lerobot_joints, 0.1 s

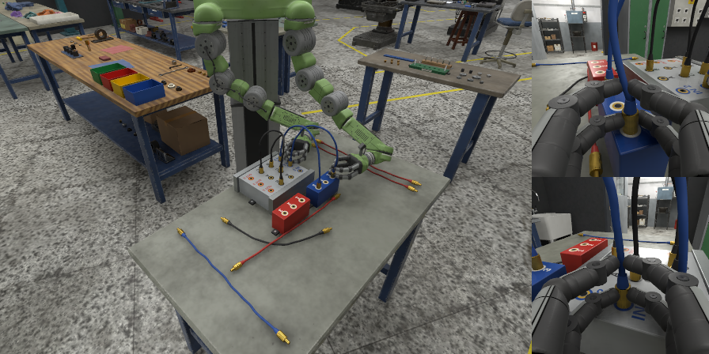R joints -71 13 41 17 53 124 -24, 445 119 117, 86 -51 -4, -51 -86 1, 2, tips 19 -8 146, 18 10 147, -18 14 145, -18 -9 144. L joints 39 26 25 18 130 -131 24, 561 277 114, 39 -92 -4, -92 -38 -3, 2, tips 19 13 144, 18 -5 146, -18 -2 140, -18 23 147. Torso joints 769. Base. Camera 1536 -93 852, -79 7 -60, 10 100 -1
{"right_j1.pos": -71.0, "right_j2.pos": 12.6, "right_j3.pos": 41.2, "right_j4.pos": 17.0, "right_j5.pos": 52.7, "right_j6.pos": 124.4, "right_j7.pos": -24.2, "right_grip.pos": 2, "right_thumb_x.pos": 18.7, "right_thumb_y.pos": -7.9, "right_thumb_z.pos": 146.2, "right_index_x.pos": 18.4, "right_index_y.pos": 10.3, "right_index_z.pos": 146.9, "right_middle_x.pos": -18.4, "right_middle_y.pos": 13.6, "right_middle_z.pos": 144.8, "right_ring_x.pos": -18.4, "right_ring_y.pos": -8.6, "right_ring_z.pos": 144.4, "left_j1.pos": 38.8, "left_j2.pos": 26.0, "left_j3.pos": 24.9, "left_j4.pos": 17.8, "left_j5.pos": 129.6, "left_j6.pos": -131.3, "left_j7.pos": 24.0, "left_grip.pos": 1, "left_thumb_x.pos": 18.7, "left_thumb_y.pos": 12.8, "left_thumb_z.pos": 144.2, "left_index_x.pos": 18.4, "left_index_y.pos": -4.8, "left_index_z.pos": 145.9, "left_middle_x.pos": -18.4, "left_middle_y.pos": -1.6, "left_middle_z.pos": 140.3, "left_ring_x.pos": -18.4, "left_ring_y.pos": 23.5, "left_ring_z.pos": 147.4, "t1.pos": 769.1, "forward.pos": 0.0, "left.pos": 0.0, "turn_left.pos": 0.0}

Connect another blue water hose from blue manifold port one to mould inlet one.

{"right_j1.pos": -70.9, "right_j2.pos": 12.1, "right_j3.pos": 41.9, "right_j4.pos": 17.2, "right_j5.pos": 52.3, "right_j6.pos": 124.4, "right_j7.pos": -24.8, "right_grip.pos": 0, "right_thumb_x.pos": 18.7, "right_thumb_y.pos": 36.5, "right_thumb_z.pos": 108.7, "right_index_x.pos": 18.4, "right_index_y.pos": -45.9, "right_index_z.pos": 87.1, "right_middle_x.pos": -18.4, "right_middle_y.pos": -41.3, "right_middle_z.pos": 93.5, "right_ring_x.pos": -18.4, "right_ring_y.pos": 42.0, "right_ring_z.pos": 93.2, "left_j1.pos": 39.4, "left_j2.pos": 23.4, "left_j3.pos": 27.9, "left_j4.pos": 18.3, "left_j5.pos": 131.1, "left_j6.pos": -132.7, "left_j7.pos": 25.9, "left_grip.pos": 0, "left_thumb_x.pos": 18.5, "left_thumb_y.pos": -27.7, "left_thumb_z.pos": 112.9, "left_index_x.pos": 18.4, "left_index_y.pos": 48.2, "left_index_z.pos": 86.9, "left_middle_x.pos": -18.4, "left_middle_y.pos": 40.2, "left_middle_z.pos": 100.0, "left_ring_x.pos": -18.4, "left_ring_y.pos": -41.2, "left_ring_z.pos": 90.1, "t1.pos": 768.1, "forward.pos": 0.0, "left.pos": 0.0, "turn_left.pos": 0.0}
